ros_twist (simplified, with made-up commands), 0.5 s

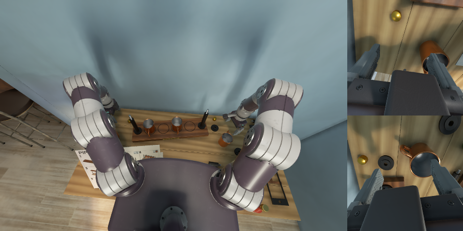R 437 -335 152, 0 0 -100, -95 -33 1, 94. L 452 448 153, 0 0 -100, -99 -11 0, 94. Base. Camera 15 7 890, 54 5 -84, 9 -100 0

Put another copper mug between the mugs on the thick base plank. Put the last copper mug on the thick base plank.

right_twist: {linear: {x: -0.007, y: 0.002, z: 0.004}, angular: {x: 0.00, y: 0.00, z: 0.00}}
right_gripper: {position: 0.094}
left_twist: {linear: {x: -0.008, y: 0.002, z: 0.001}, angular: {x: 0.00, y: -0.01, z: 0.00}}
left_gripper: {position: 0.094}
cmd_vel: {linear: {x: -0.164, y: 0.060}, angular: {z: 0.004}}
